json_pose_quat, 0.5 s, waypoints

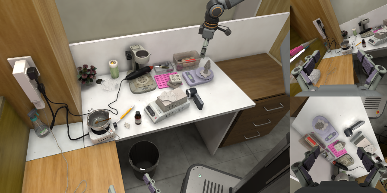R 335 -454 277, 0 0 -100, 0 100 0, 106. L 435 300 285, 75 -65 -7, -63 -68 -37, 106. Camera 313 477 899, 24 -62 -74, -94 -35 0
{"right": {"position": [0.335, -0.454, 0.277], "rotation": [0.001, 0.000, -1.000, 0.000], "gripper": 0.106}, "left": {"position": [0.435, 0.300, 0.285], "rotation": [0.113, 0.625, -0.382, 0.671], "gripper": 0.106}}

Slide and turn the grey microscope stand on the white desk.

{"right": {"position": [0.359, -0.452, 0.278], "rotation": [-0.033, 0.004, -0.999, -0.005], "gripper": 0.066}, "left": {"position": [0.447, 0.278, 0.281], "rotation": [0.138, 0.625, -0.397, 0.658], "gripper": 0.066}}
